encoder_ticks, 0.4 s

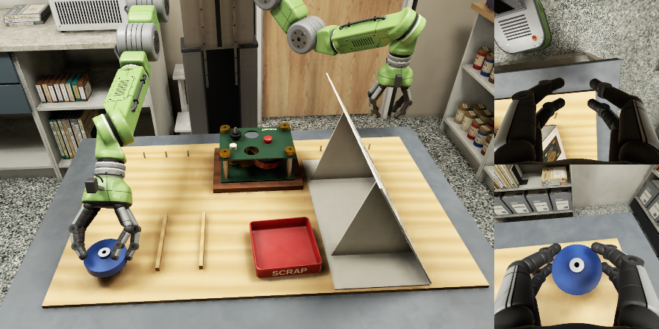R joints 9 19 43 21 7 -39 103, 784 -309 75, 75 -14 -65, -18 -98 1, 45, tips 18 -31 147, 18 30 147, -18 46 148, -18 -46 148. L joints 43 -15 52 76 62 -150 -85, 363 456 79, 0 -1 -100, 23 97 -1, 38, tips 18 27 147, 18 -27 147, -18 -27 147, -18 27 147. Torso joints 793. Base. Camera 1345 -89 698, -78 10 -61, 14 99 -2
2145,2265,2539,2284,2130,1608,3221,45,18,-31,147,18,30,147,-18,46,148,-18,-46,148,2538,1879,2645,2908,2754,344,1085,38,18,27,147,18,-27,147,-18,-27,147,-18,27,147,793,0,0,2048

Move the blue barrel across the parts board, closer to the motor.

2144,2213,2672,2334,2180,1454,3257,46,18,-31,147,18,31,147,-18,6,140,-18,-6,139,2538,1888,2621,2921,2754,344,1085,38,18,27,147,18,-27,147,-18,-27,147,-18,27,147,796,0,0,2048
